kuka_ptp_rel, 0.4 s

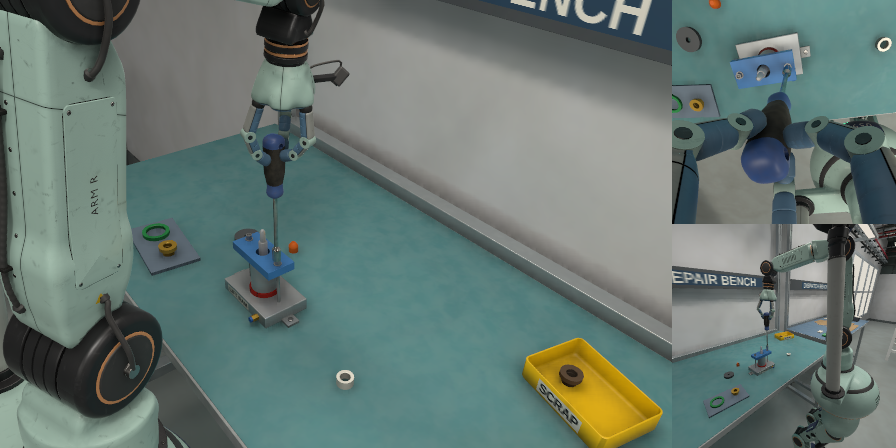R joints -19 -6 105 2 72 152, 344 136 1180, -2 8 -100, -69 -72 -5, 21, tips 0 -24 146, 6 4 139, -21 12 146. Torso joints 278. Base. Camera -145 -513 1591, 57 61 -55, 74 -67 3

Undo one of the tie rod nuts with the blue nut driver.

PTP_REL {A1 0.10, A2 0.50, A3 0.55, A4 0.18, A5 -0.89, A6 -3.21}
GRIP(6.0)
